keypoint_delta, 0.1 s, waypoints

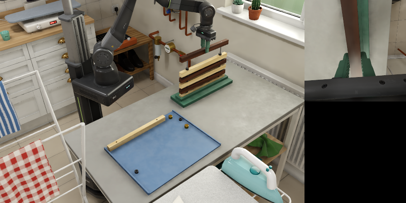R 263 862 1612, 1 100 -4, -59 4 81, 21. Base. Camera 1146, -2 60 80, 100 4 0

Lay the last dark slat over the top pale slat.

R501543494485502527511499492 B500500500
